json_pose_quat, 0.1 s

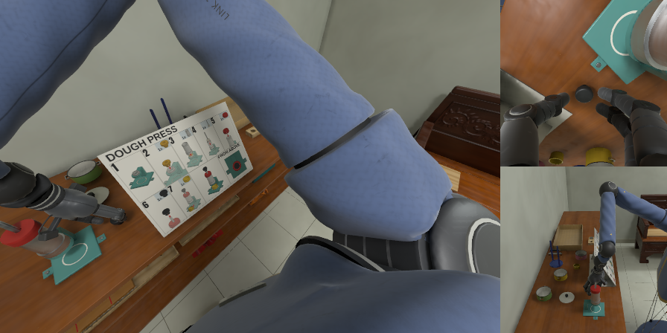R 571 207 854, 19 -14 -97, 59 80 0, 47, tips 0 -36 177, 15 34 178, -15 33 178. Base. Camera 123 -43 1352, 58 -36 -73, -52 -85 0
{"arm": {"position": [0.571, 0.207, 0.854], "rotation": [0.113, 0.311, 0.943, -0.037], "gripper": 0.047, "thumb": [0.000, -0.036, 0.177], "index": [0.015, 0.034, 0.178], "middle": [-0.015, 0.033, 0.178]}, "base": [0.000, 0.000, 0.000]}

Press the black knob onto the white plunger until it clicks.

{"arm": {"position": [0.575, 0.205, 0.834], "rotation": [0.114, 0.311, 0.943, -0.037], "gripper": 0.038, "thumb": [0.000, -0.031, 0.176], "index": [0.015, 0.030, 0.177], "middle": [-0.015, 0.031, 0.177]}}
